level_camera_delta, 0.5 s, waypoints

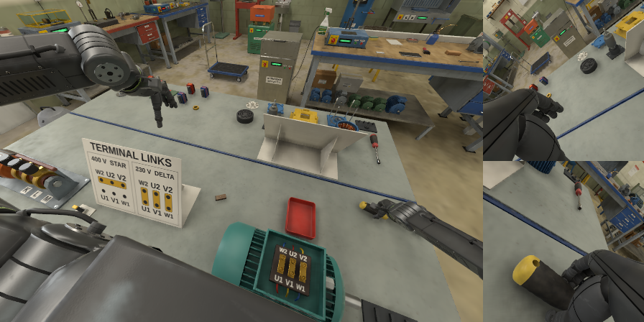R 573 666 271, 0 100 0, 65 0 76, 31, tips 13 19 104, 18 63 105, 4 63 105, -10 66 102, -23 69 92. L -220 274 412, 0 100 0, -12 0 -99, 81, tips 13 10 103, 18 -89 104, 3 -90 105, -11 -90 102, -24 -88 86. Base. Camera 678, 0 77 64, 100 0 0

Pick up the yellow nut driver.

R500500500500500500493t501507500i501498500m500501500r500501500l500500500 L500500500 B500500500
